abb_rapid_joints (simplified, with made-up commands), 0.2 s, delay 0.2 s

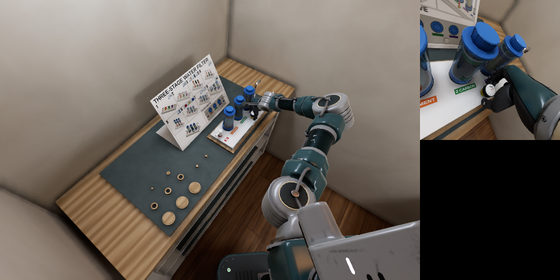R joints 89 132 -128 73 64 -25 60, -41 -776 72, 1 1 -100, -1 -100 -1, 38, tips 15 20 125, 24 73 126, 6 73 126, -10 40 66, -22 39 59. Torso joints 767. Base. Camera 241 -22 954, -4 -56 -82, -100 7 0
MoveAbsJ [89.1,131.7,-128.3,73.4,63.5,-24.9,60.1], v10, fine, tool0;
g_MoveTo 37.8;
Set_thumb [15.1,20.2,124.5];
Set_index [23.6,73.1,125.7];
Set_middle [6.0,72.8,125.5];
Set_ring [-9.8,39.8,65.8];
Set_little [-21.7,38.7,58.9];
Set_torso [767.1];
Set_base [0.0,0.0,0.0];

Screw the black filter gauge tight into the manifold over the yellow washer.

MoveAbsJ [87.9,131.4,-128.9,72.6,67.6,-21.6,54.8], v30, fine, tool0;
g_MoveTo 12.3;
Set_thumb [16.1,32.2,123.1];
Set_index [23.0,63.4,124.3];
Set_middle [6.0,65.2,124.1];
Set_ring [-9.8,39.9,65.1];
Set_little [-20.7,38.7,59.8];
Set_base [0.0,-0.1,0.0];
